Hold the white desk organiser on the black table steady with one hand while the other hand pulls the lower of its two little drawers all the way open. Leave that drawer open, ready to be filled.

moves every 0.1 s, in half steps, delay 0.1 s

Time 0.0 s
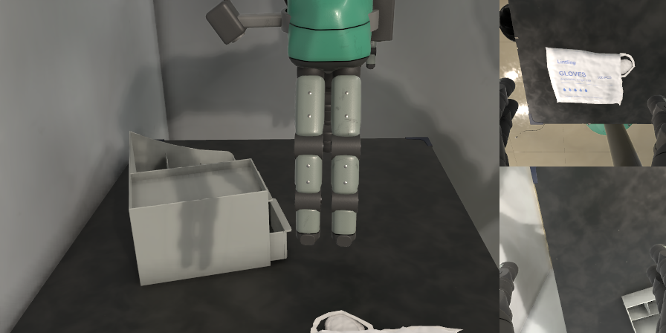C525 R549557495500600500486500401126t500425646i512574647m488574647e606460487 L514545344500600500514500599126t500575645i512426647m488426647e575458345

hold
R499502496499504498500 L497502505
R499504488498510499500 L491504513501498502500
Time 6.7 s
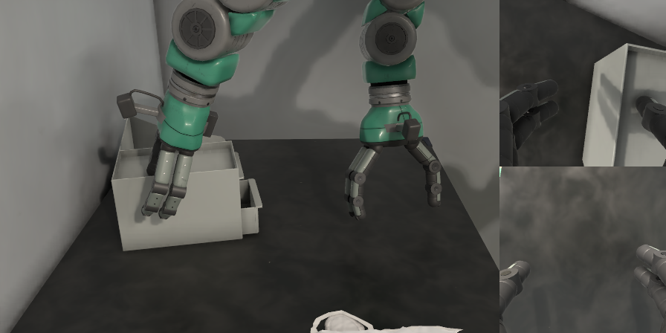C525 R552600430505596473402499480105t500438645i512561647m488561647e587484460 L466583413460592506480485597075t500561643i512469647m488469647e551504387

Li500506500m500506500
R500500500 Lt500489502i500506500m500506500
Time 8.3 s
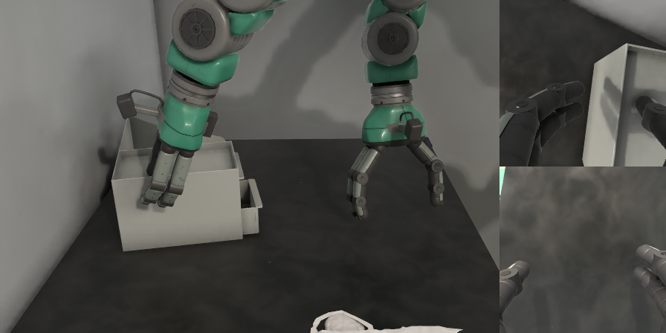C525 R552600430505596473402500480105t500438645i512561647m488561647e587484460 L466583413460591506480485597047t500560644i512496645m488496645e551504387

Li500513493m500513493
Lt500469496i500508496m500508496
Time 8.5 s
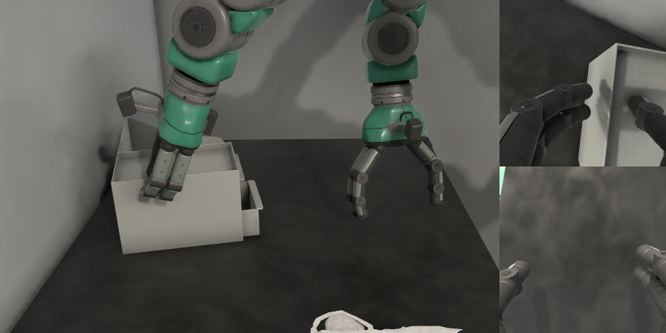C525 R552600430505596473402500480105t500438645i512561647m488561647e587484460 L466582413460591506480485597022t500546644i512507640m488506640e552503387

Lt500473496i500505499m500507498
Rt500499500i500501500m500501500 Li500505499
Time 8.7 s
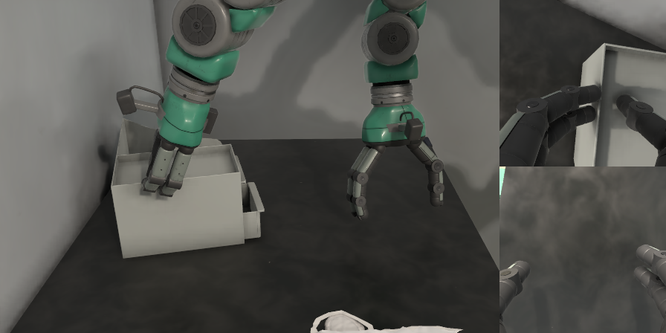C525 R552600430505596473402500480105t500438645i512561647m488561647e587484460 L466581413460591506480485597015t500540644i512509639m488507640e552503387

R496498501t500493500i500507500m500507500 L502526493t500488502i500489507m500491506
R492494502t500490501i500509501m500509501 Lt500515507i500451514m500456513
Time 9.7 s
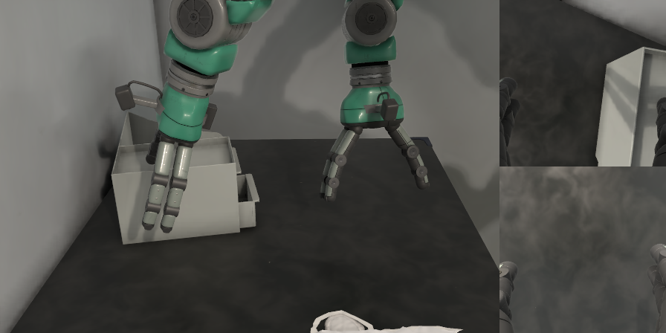C525 R543593433503596473402498482126t500425645i512574647m488574647e584481460 L466579412461592503480489597126t500581643i512427647m488427647e552503388

R465482509499502504500 L502466506504502499500
R467486509 L504468507504502501500t500498501
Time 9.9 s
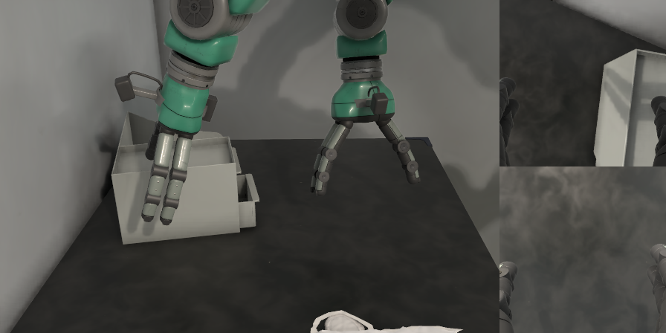C525 R539591434502596473402497483126t500425645i512574647m488574647e583481460 L466576413461592504481488597126t500577645i512426647m488426647e552501387

R467488509499502502500 L506472515
R467490509 L508474521504500499500
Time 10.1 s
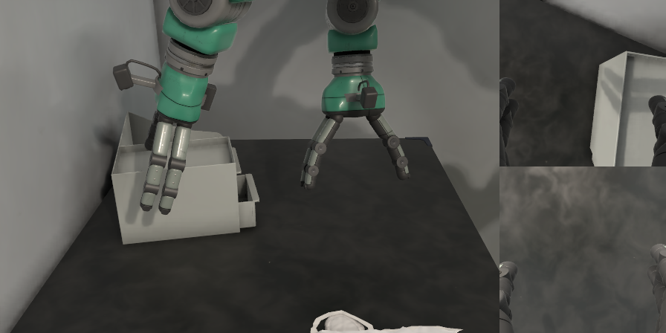C525 R535589435501596472401496483126t500425645i512574647m488574647e582482461 L467573414461592506482486597126t500576645i512426647m488426647e553499387

R469494508501502502500 L509482525504502499500
R471496508501502502500 L509486527504502501500
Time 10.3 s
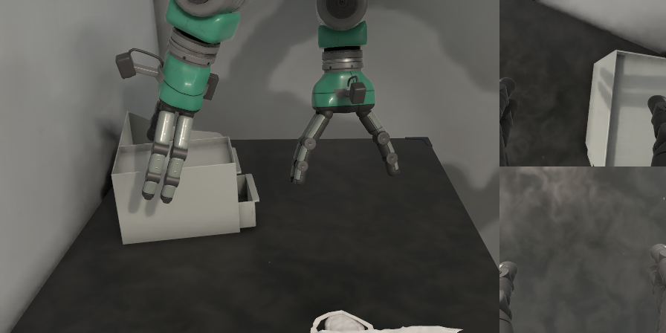C525 R532588436501596472401496484126t500425645i512574647m488574647e581482461 L468570416461592507482485597126t500575646i512426647m488426647e553498388

R471494508501502502500 L510490530
R473494507501502502500 L510494530504502501500
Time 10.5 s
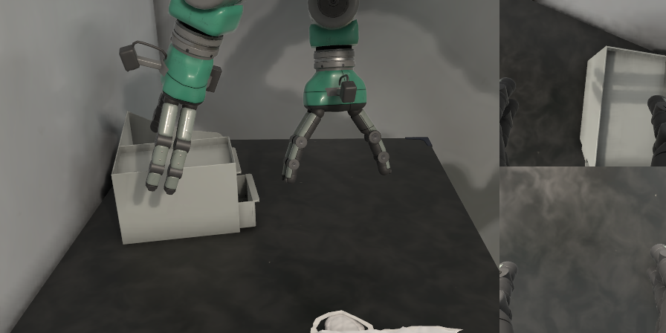C525 R529588437500596472401495485126t500425645i512574647m488574647e579483461 L468569419460591508483483597126t500575646i512426647m488426647e555497390

R477498506 L510498530
R479500506499502502500 L510500530
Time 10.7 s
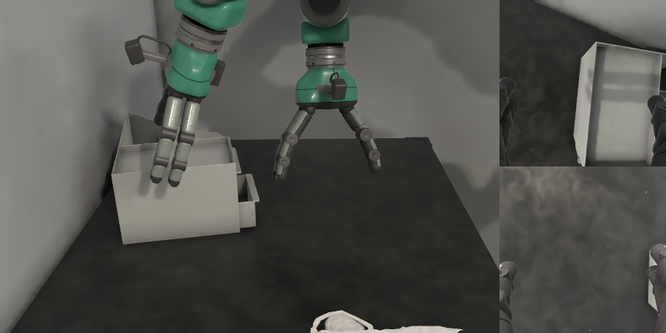C525 R526587437499596472401495485126t500425645i512574647m488574647e578484460 L470568422460591510484482597126t500575646i512426647m488426647e555496391

R481502505 L508500529504500499500
R483502505 L506500523
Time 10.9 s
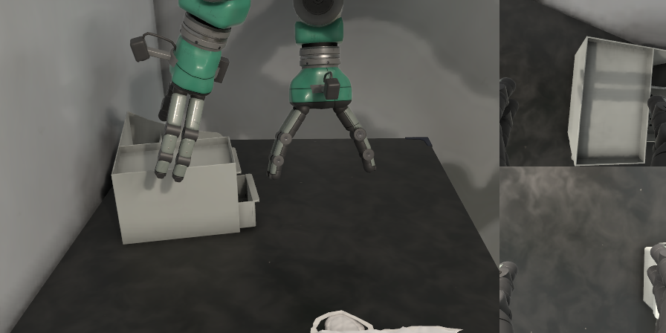C525 R524587438498596471401494486126t500425645i512574647m488574647e577485461 L471568426460591510484482597126t500575646i512426647m488426647e556497393

R484502502 L507500517502502501500
R488502501501500502500 L507502517
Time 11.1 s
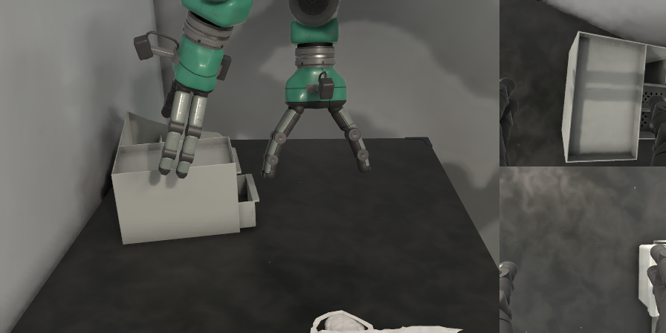C525 R522587438498596471401494486126t500425645i512574647m488574647e576486460 L471568428460591512484480597126t500575646i512426647m488426647e556496394

R494502502 L503500512
L500500508502500499500
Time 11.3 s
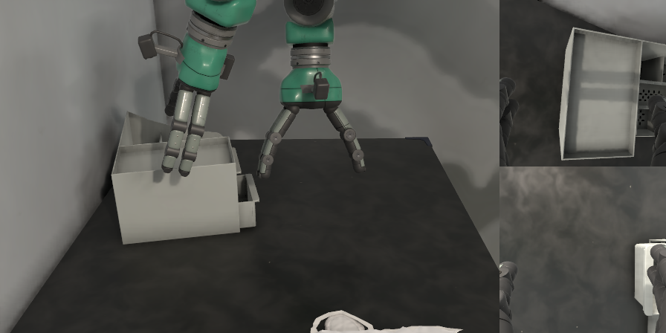C525 R520587439498596472401493486126t500425645i512574647m488574647e576487460 L472568430460591512485480597126t500575646i512426647m488426647e557496394

R498500501 L501500504
hold
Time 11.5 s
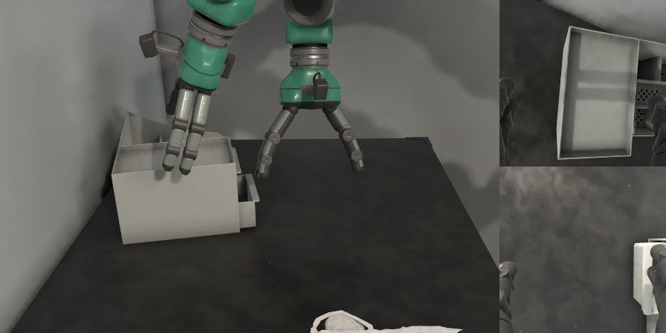C525 R520588439497596472401493486126t500425645i512574647m488574647e576487460 L472568430460591513484479597126t500575646i512426647m488426647e557497394

hold
hold
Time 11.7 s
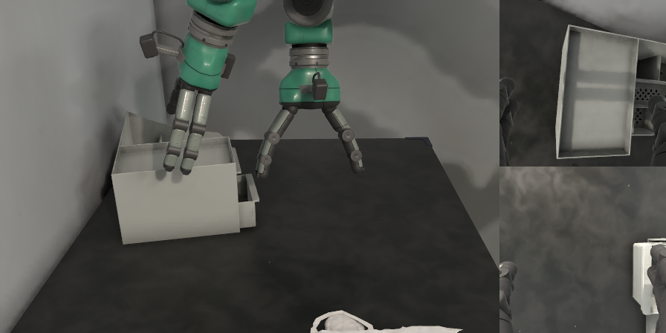C525 R520588439497596472401493486126t500425645i512574647m488574647e575487460 L472568430460591513484479597126t500575646i512426647m488426647e557496394

R497500505 L497504505
R492502508500502500500 L494510510
R483506515 L492518517500502500500e489532505
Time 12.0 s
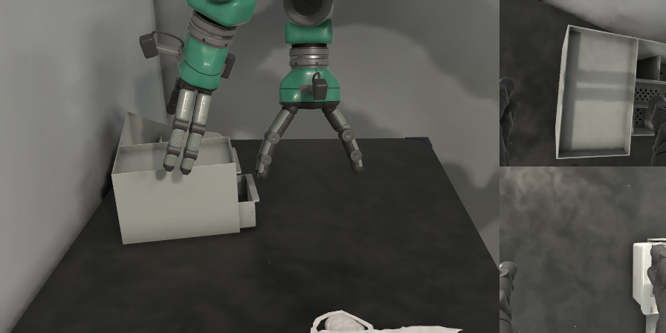C525 R520588439497596472401493486126t500425645i512574647m488574647e575487461 L472569431460591513484479597126t500575646i512426647m488426647e556498395

R478510518500502500500 L491522521500504500500e487540505
R476514521500502500500 L488524524
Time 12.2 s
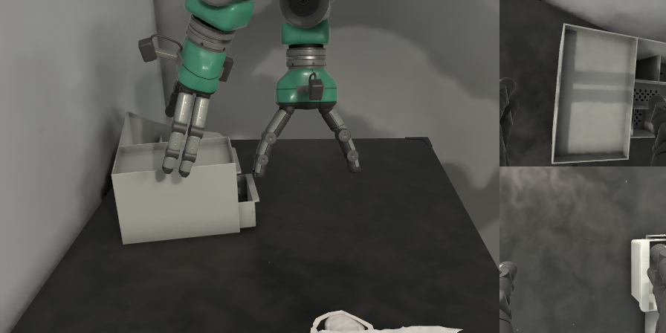C525 R518589441497596472401493487126t500425645i512574647m488574647e573489461 L471571433460591513485479597126t500575646i512426647m488426647e554502396

R476520519500504500500 L486532524500502500500t500497500i500503500m500503500
R481528513 L485532521501502502500t500495500i500505500m500505500
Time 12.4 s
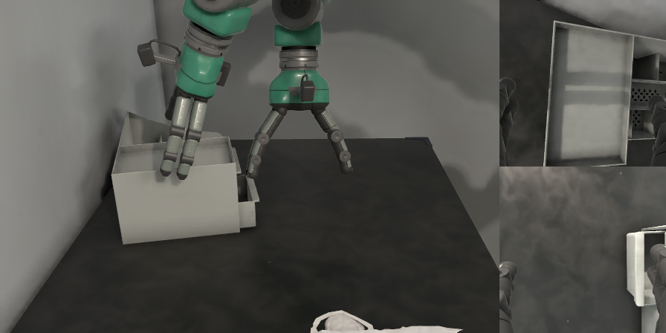C525 R515590443497596472401493488126t500425645i512574647m488574647e571492462 L470574436461591514486480597126t500575646i512426647m488426647e552509397

R484532510 L487536514500502500500
R485530506501502502500 L488534509t500496500i500504500m500504500
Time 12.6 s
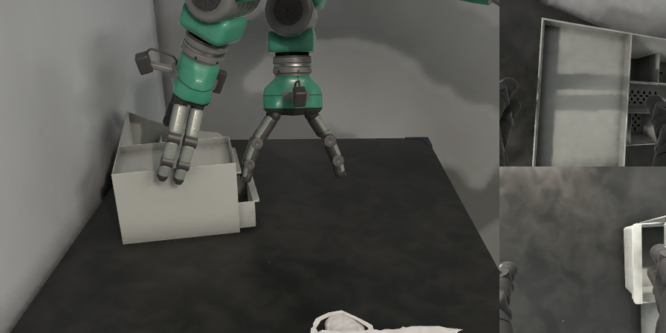C525 R513593444497596472401494489126t500425645i512574647m488574647e570496462 L468577437461591514487480597124t500571646i512430647m488430647e551514398

R488528503 L489530507t500496500i500504500m500504500
R494524502 L493530504i500504500m500504500
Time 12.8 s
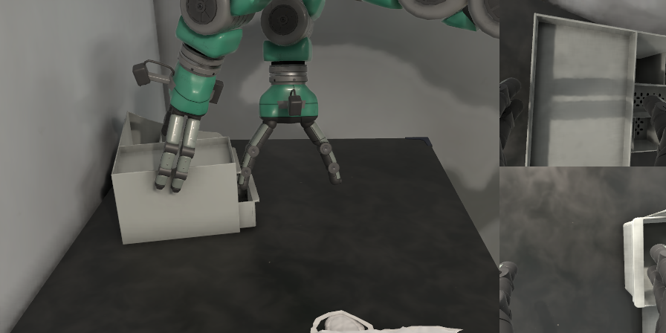C525 R512596445497596472401493489126t500425645i512574647m488574647e569498462 L467581438461591514487480597119t500569646i512433647m488433647e550520399

R496520501 L494522500t500497500i500504500m500504500
R498516501 L496514499t500497500i500504500m500504500
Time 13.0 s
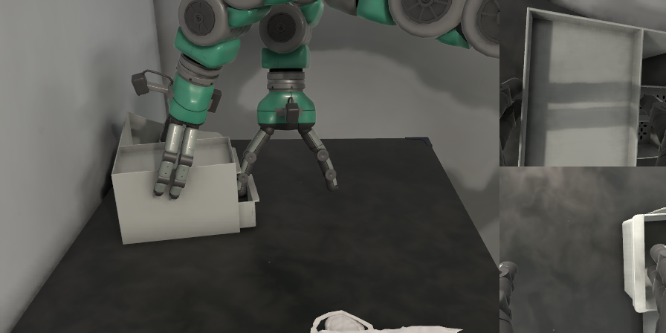C525 R511599445496596472401493490126t500425645i512574647m488574647e568500462 L466584439461591514487480597114t500567646i512436647m488435647e549522400

R500510500 L496508499t500497500i500504500m500504500
R500504500 Lt500502500i500504500m500499500
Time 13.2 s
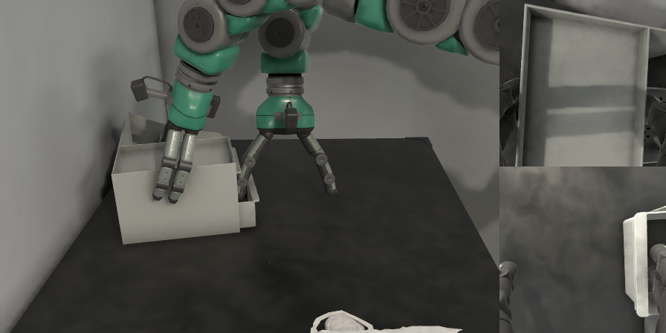C525 R511600445496596472401493490126t500425645i512574647m488574647e568501462 L466585439461591514487479597111t500566646i512438647m488437647e549523400

Li500504500
Lt500494501i500502500m500504500
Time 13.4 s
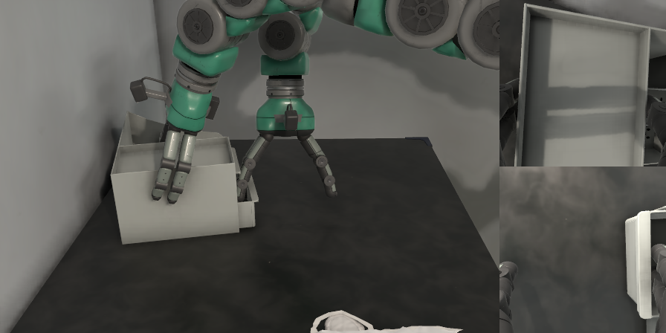C525 R511601445496596472401493490126t500425645i512574647m488574647e568501462 L465585439461591514487479597113t500568645i512440647m488436647e549523400

Lt500480503i500509502m500514502
Rt500503500i500497500m500497500 L500502500t500470502i500517502m500521502
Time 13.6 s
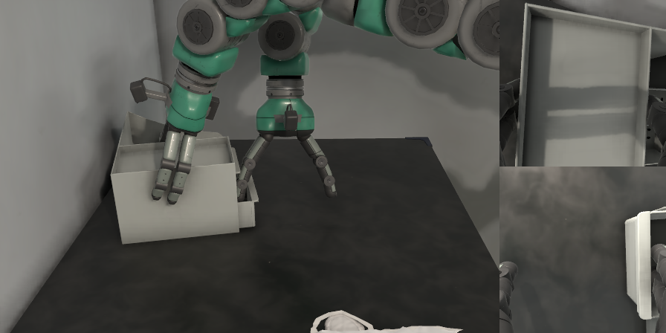C525 R511601445496596472401493490126t500425645i512574647m488574647e568501462 L465585439461591514487479597109t500565646i512440647m488438647e549523400

R504502501t500509500i500491500m500491500 Lt500471502i500521502m500522502
R511504501t500512500i500489500m500489500 L498504501t500473501i500523501m500525502
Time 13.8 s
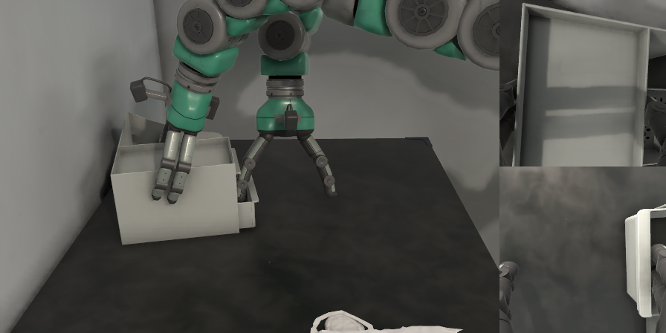C525 R511601445496596472401493490124t500429646i512570647m488570647e568501462 L465585439461591514487480597106t500561646i512439647m488438647e549524400

R521504503t500511500i500489500m500501500 L496504499
R532504504t500503501i500500501m500500501 L493504498e498506499
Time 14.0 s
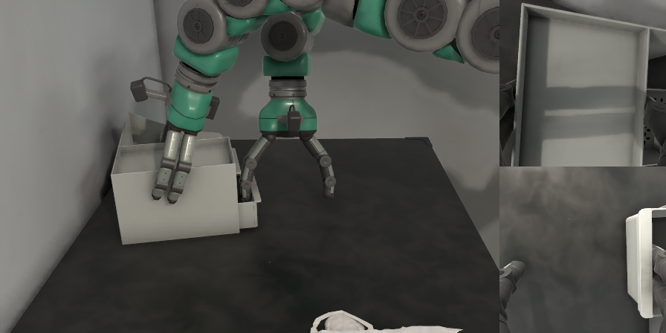C525 R513601445496596472401493490111t500437646i512564647m488567647e569500463 L465585439461591513488480597106t500561646i512440647m488438647e549525401

R540504504t500504502i500496502m500493502
R547502504t500513503i500487503m500483503
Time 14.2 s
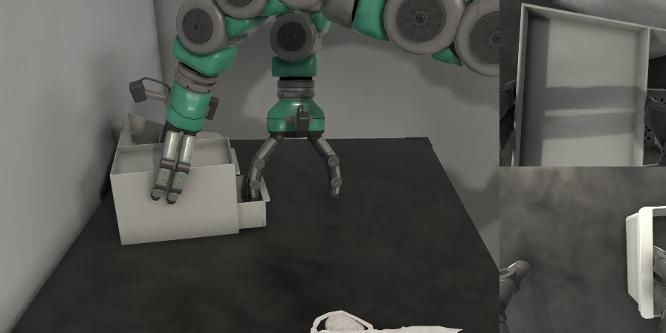C525 R517602446496596472401493490112t500438647i512566647m488568647e571497464 L465585438461591513487480597106t500561646i512440647m488438647e549526401

R552500507t500522503i500480504m500477504
R554502509t500519502 L496504499
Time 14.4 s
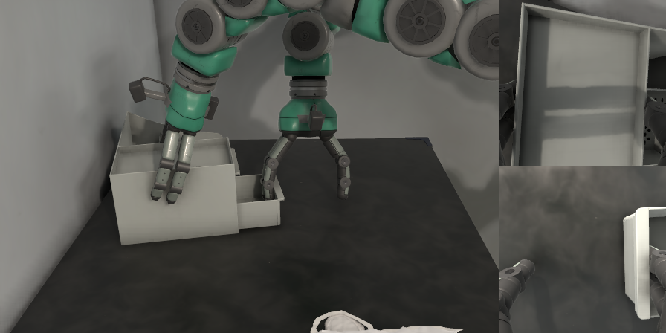C525 R523602446496596472401492490090t500449649i512556649m488556649e575494467 L465585439461591513487481597106t500561646i512440647m488438647e549526401

R555500506t500515499i500485500m500484500 L496504499502500501500
R553500507t500509498i500488499
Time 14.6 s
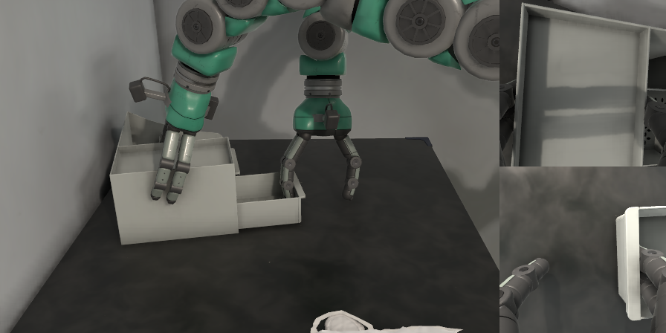C525 R528602447495596472401492490071t500460649i512548651m488548650e578492469 L465585439461591513488481597106t500561646i512440647m488438647e549525401

R552500507t500508497i500489498m500490498
R547498506t500477497i500515497m500515497
